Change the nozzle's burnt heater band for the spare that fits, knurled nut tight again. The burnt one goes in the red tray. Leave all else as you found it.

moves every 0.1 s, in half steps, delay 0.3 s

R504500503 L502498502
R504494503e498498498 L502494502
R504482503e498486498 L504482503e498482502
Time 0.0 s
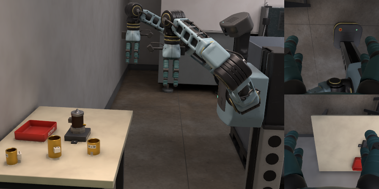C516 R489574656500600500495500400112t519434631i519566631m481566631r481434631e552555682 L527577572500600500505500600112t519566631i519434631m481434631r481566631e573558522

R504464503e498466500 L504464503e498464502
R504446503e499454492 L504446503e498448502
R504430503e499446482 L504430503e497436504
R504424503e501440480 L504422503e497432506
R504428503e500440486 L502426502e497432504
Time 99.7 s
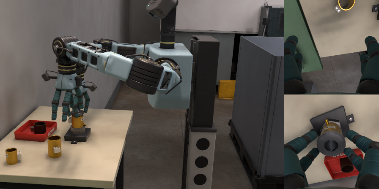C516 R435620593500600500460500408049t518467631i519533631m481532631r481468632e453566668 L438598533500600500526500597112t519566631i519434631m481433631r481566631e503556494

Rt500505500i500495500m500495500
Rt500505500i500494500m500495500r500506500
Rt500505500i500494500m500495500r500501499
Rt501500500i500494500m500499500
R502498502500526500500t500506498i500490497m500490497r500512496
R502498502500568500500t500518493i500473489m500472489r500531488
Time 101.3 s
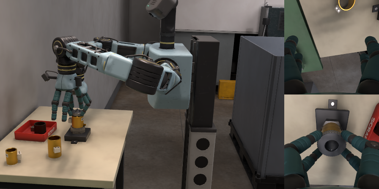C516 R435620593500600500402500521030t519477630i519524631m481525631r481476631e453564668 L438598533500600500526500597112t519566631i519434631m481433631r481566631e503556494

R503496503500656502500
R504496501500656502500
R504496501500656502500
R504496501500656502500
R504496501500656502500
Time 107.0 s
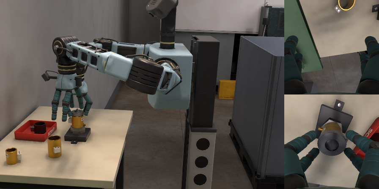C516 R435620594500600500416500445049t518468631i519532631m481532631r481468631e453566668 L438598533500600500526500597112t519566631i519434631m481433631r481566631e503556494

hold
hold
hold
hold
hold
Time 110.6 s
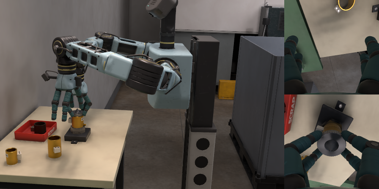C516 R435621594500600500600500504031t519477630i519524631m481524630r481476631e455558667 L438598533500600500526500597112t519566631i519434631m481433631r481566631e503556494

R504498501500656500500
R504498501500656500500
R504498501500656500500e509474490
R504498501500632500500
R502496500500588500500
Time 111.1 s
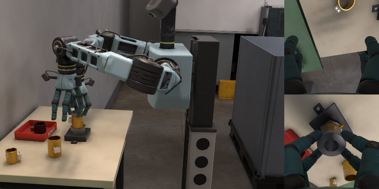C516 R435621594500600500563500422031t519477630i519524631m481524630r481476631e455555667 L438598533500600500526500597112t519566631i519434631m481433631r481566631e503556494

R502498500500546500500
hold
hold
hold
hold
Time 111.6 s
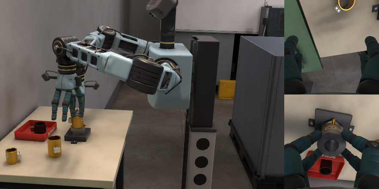C516 R435621594500600500509500400031t519477630i519524631m481524630r481476631e456552666 L438598533500600500526500597112t519566631i519434631m481433631r481566631e503556494

Rt499515496i501476491m501476491r501524491
R504496501500494500500t500501500i500501500m500501500r500501500
R504496501500482500500t500498500i500502500m500502500r500498500
R503498503500462500500t500496500i500504500m500504500r500496500
R503498503500428500500t500494500i500506500m500506500r500495500
R502498502500394500500t499493500i500507500m500506500r500495500
R502500502500370500500i500505500m500504500
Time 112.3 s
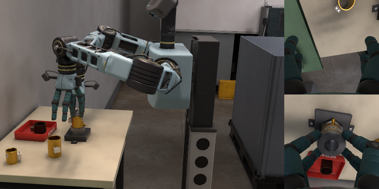C516 R435621593500600500515500401037t520474630i519527631m481527631r481472631e456552666 L438598533500600500526500597112t519566631i519434631m481433631r481566631e503556494

R500500502500360500500t499498500i500502500r500498500
R502500502500356500500
R502498502500354500500
R503498503502352500500
R502498502500352500500
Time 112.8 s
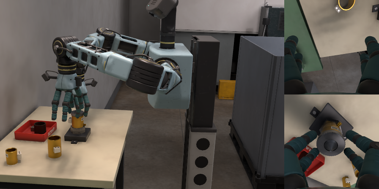C516 R435621593500600500575500434049t519467630i519532631m481532631r481468631e455555667 L438598533500600500526500597112t519566631i519434631m481433631r481566631e503556494

R502500502500352500500
R502500502500352500500
R503500503500352500500
R503500503500352500500
R503498503500352500500
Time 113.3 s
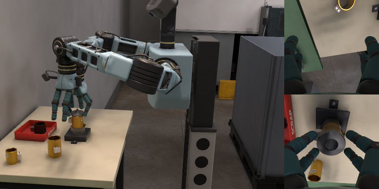C516 R435620593500600500597500525049t518468630i519532631m481532631r481467631e454559667 L438598533500600500526500597112t519566631i519434631m481433631r481566631e503556494

R502498500500354500500
R502498500500354500500
R502500502500354500500
R502500502498352500500
R502500502498352500500
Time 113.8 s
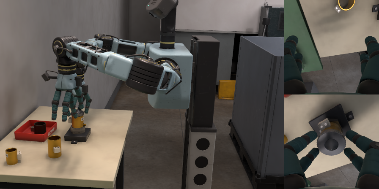C516 R435620593500600501534499594049t518468630i519532631m481532631r481467631e454562667 L438598533500600500526500597112t519566631i519434631m481433631r481566631e503556494

R503498503500352500500
R503498503500352500500
R503498503500352500500
R502500500500352500500
R502500502500352500500
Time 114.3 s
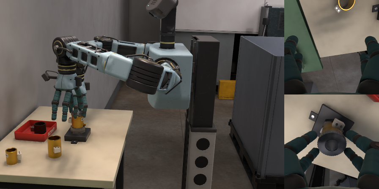C516 R435620594500600501433499575049t518468630i519532631m481532631r481467631e453564668 L438598533500600500526500597112t519566631i519434631m481433631r481566631e503556494

R502500502500352500500
R502498502500354500500
R502498502500354500500
R502498502500354498500
R502500502500360498500
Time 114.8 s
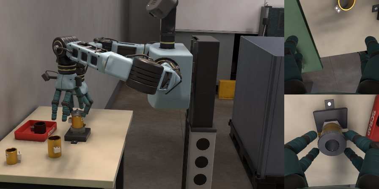C516 R435621593500600500400500496049t518468630i519532631m481532631r481467631e453566668 L438598533500600500526500597112t519566631i519434631m481433631r481566631e503556494

R502500502500396500500
R502500500500438500500
hold
hold
R503498503
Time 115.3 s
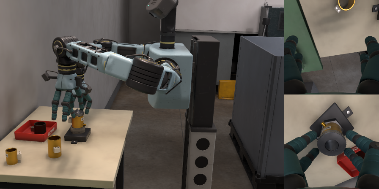C516 R435621593500600500439500421049t518468630i519532631m481532631r481467631e453567668 L438598533500600500526500597112t519566631i519434631m481433631r481566631e503556494

hold
hold
Rt500504500i500495500m500495500r500505500
hold
Rt500505500i500495500r500505500
Rt500504500i500495500m500496500r500505500
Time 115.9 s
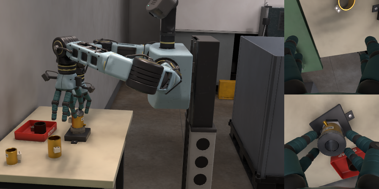C516 R435621593500600500444500417047t518468631i519532631m481532631r481468631e453567668 L438598533500600500526500597112t519566631i519434631m481433631r481566631e503556494

Rt500504500i500495500m500496500r500505500
Rt500504500i500499500m500501500r500501500
Rt500505499i500491498m500492498r500509498
Rt500516495i500473490m500473491r500527490
Rt500526489i500458478m500458479r500542478
Rt500529487i500456474m500455475r500544474
R502498502500506500500m500457475
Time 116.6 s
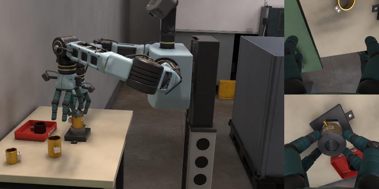C516 R435621594500600500444500417034t518475630i519525631m481526631r481475631e453567668 L438598533500600500526500597112t519566631i519434631m481433631r481566631e503556494

R502498502500540500500t499527488i500458475r500544474
R502498502500578500500
R502498502500612500500
R502498502500628500500
R502498502500634500500e502488498
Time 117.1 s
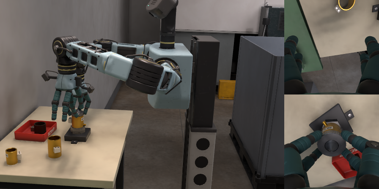C516 R435621593500600501433500426030t519477630i519523630m481525630r481475631e453567668 L438598533500600500526500597112t519566631i519434631m481433631r481566631e503556494

R503498503498636502500
R503498503498636502500
R503498503500636502500
R503498503500638500500
R503498503500634500500
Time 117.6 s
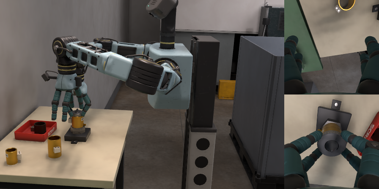C516 R435621593500600500401500512030t519477629i519523630m481525630r481475631e453565668 L438598533500600500526500597112t519566631i519434631m481433631r481566631e503556494

R503498503498614500500
R503498503500588502500
R505498503500568502500
R505498503500558502500
R505498503500556500500
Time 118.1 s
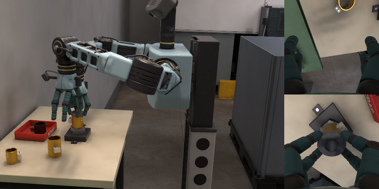C516 R435621593500600500438500578030t519477629i519523630m481525630r481475631e454564668 L438598533500600500526500597112t519566631i519434631m481433631r481566631e503556494

R505498503500554500500
R505498503500554500500
R505498503500554502500
R505498503500554502500
R506498501500554502500
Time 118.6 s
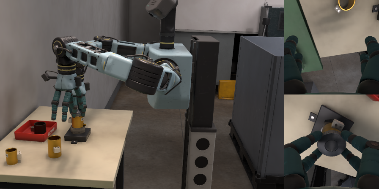C516 R435621593500600501467500594030t519477629i519523630m481525630r481475631e454563668 L438598533500600500526500597112t519566631i519434631m481433631r481566631e503556494

R503498503500490500500r500542475
hold
hold
hold
hold
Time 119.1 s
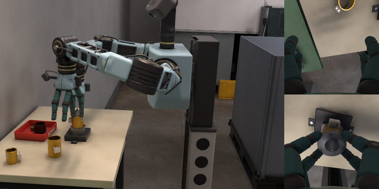C516 R435621593500600501478499598031t519477629i519524631m481524630r481476630e454563668 L438598533500600500526500597112t519566631i519434631m481433631r481566631e503556494

R502498502500510500500
R502498502500520500500
R502498502500528500500
R502498502500530500500
R502498502500524500500
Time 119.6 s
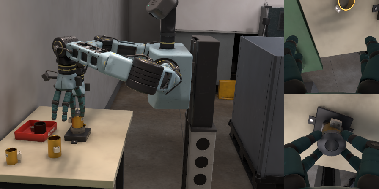C516 R435621593500600501480499598031t519477629i519524631m481524630r481476630e454563668 L438598533500600500526500597112t519566631i519434631m481433631r481566631e503556494

hold
hold
hold
hold
Rt500521492i501466483m501466484r501533484
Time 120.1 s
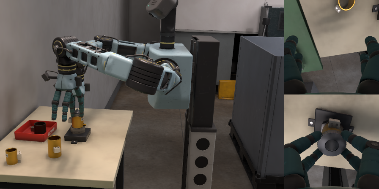C516 R435621593500600501486499599031t518476630i519524630m481525630r481477630e454563668 L438598533500600500526500597112t519566631i519434631m481433631r481566631e503556494

Rt500507498i500487496m500487496r500512496
Rt500499500i500501500m500501500r500499500
Rt500497500i500503500m500503500r500497500
Rt500496500i500505500m500504500r500496500
Rt500483501i500518500m500517500r500483500
Rt500470501i500534499m500529500r500467499
Rt500467501i500535500m500533501r500463500
Rt500479500i500526499m500526499
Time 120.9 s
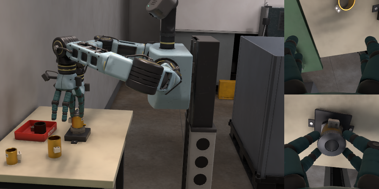C516 R435621593500600501491499600041t518471630i519528631m481529631r481472631e454563668 L438598533500600500526500597112t519566631i519434631m481433631r481566631e503556494

Rt500488499i500513499m500514499r500487499
hold
Ri500501500m500502500
hold
R503498503
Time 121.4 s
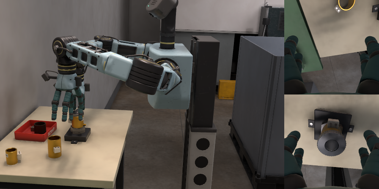C516 R435621593500600501492499600112t518436631i519566631m481565631r481434631e454563668 L438598533500600500526500597112t519566631i519434631m481433631r481566631e503556494

R503494503
R503480503
R503460503
R503430507
R503408515498500500500
R507402541
R510412572
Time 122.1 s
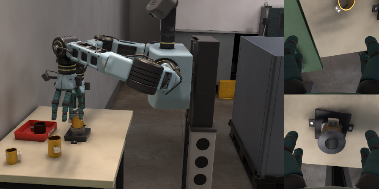C516 R435618594500600501492499600112t518434631i519566631m481566631r481434631e454560668 L438598533500600500526500597112t519566631i519434631m481433631r481566631e503556494

R514432602500500500500
R516448620
R516460629
R517466631
R518470629
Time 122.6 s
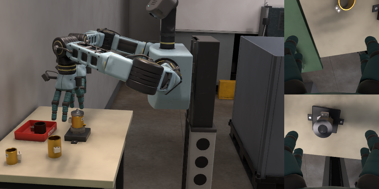C516 R436601604500600499492501600112t518434631i519566631m481566631r481434631e455554681 L438598533500600501526499597112t519566631i519434631m481433631r481566631e503556494

R517472623
R513476606
R512482583
R508488553e520496537
hold
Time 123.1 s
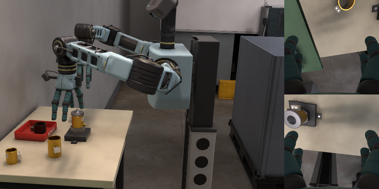C516 R439595630499600499492501600112t518434631i519566631m481566631r481434631e461554702 L438598533500600501526499597112t519566631i519434631m481433631r481566631e503557494

hold
hold
hold
hold
hold
